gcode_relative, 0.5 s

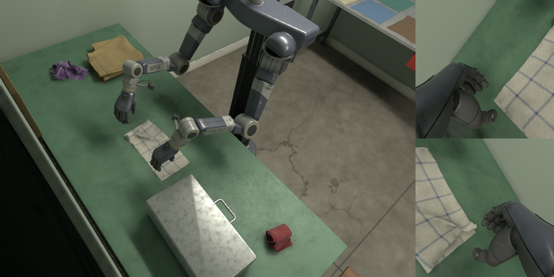R 602 -132 913, -7 -5 -100, 86 50 -9, 45, tips 14 17 124, 21 77 125, 4 77 125, -13 77 122, -28 79 109. L 611 168 914, -8 3 -100, -94 33 8, 45, tips 14 -17 124, 21 -77 125, 4 -77 125, -13 -77 122, -28 -79 110. Base. Camera 986 754 2041, -43 -41 -80, -77 63 10

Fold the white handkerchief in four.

T1 G91 G1 X-9.7 Y29.0 Z-34.2 A1.3 B-2.5 C4.7 S30.2
T1 M100 (thumb) 0.1 7.4 -0.3
T1 M100 (index) 0.0 -7.1 0.0
T1 M100 (middle) 0.0 -8.2 0.0
T1 M100 (ring) 0.0 -8.3 0.0
T1 M100 (little) -0.1 -8.4 0.0
T2 G91 G1 X-0.2 Y0.1 Z0.3
